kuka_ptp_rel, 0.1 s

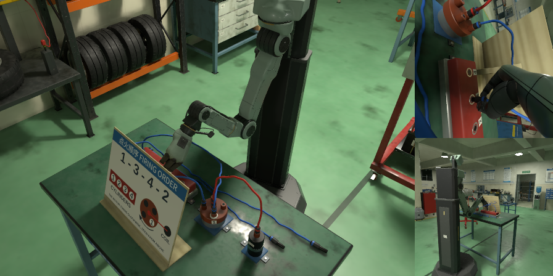R joints 21 17 119 1 -87 -50, 626 -222 908, 17 -54 -83, 95 30 1, 2, tips 19 41 148, 21 71 149, 8 53 82, -13 49 73. Torso joints 553. Base. Camera 1470 389 1920, -68 -35 -64, -45 90 -1

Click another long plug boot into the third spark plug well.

PTP_REL {A1 -0.01, A2 -0.26, A3 -0.28, A4 -0.01, A5 0.52, A6 -0.01}
GRIP(0.0)
SET_middle({middle_x 0.0, middle_y 0.0, middle_z -1.2})
SET_ring({ring_x 0.0, ring_y 0.0, ring_z -1.1})
